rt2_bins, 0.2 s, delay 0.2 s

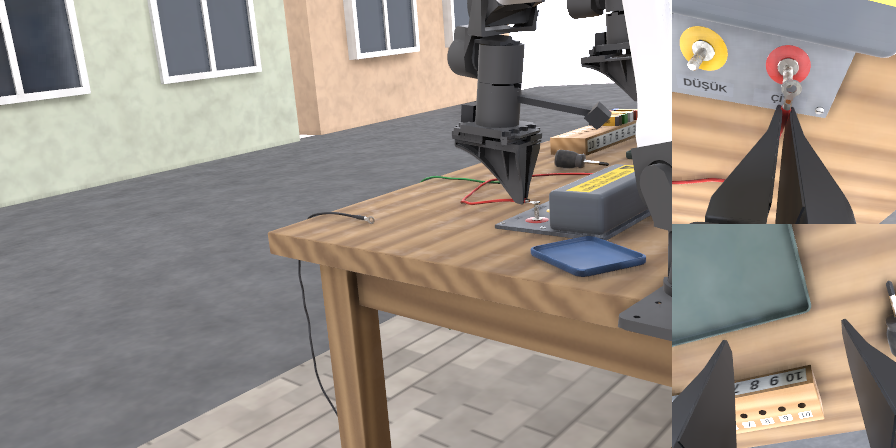R 397 -295 120, -2 -1 -100, 3 100 -1, 75. L 343 176 40, 13 1 -99, -6 100 0, 5. Camera -188 933 252, 75 -61 -24, -65 -75 -11

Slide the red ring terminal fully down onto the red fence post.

0 128 128 128 128 128 128 0 128 128 127 128 127 128 255
